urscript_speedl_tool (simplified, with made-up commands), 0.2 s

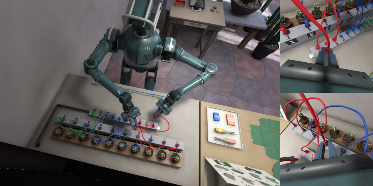R 24 922 272, 32 71 -62, -88 -1 -47, 13. L 169 989 374, -55 71 -44, -61 1 79, 13. Base. Camera 1919, 5 87 49, 100 -6 0

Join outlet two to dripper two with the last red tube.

right: speedl(in_tool([-0.026, 0.000, 0.205, -0.19, 0.04, 0.21]), a=5)
right: rq_move(254)
left: speedl(in_tool([0.034, 0.030, 0.204, 0.18, 0.05, -0.23]), a=5)
left: rq_move(255)
set_base([0.000, 0.000, 0.00])
